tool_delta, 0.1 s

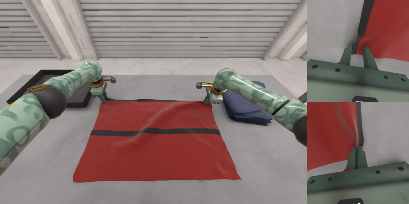R 300 510 452, 0 97 24, -2 -24 97, 3. L -294 535 491, 0 100 0, -1 0 -100, 28. Base. Head 0 49. Camera 1349, 0 75 66, 100 0 0

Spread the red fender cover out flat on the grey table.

R500500500500500500502 L500503503500500500497 B500500500 E499500
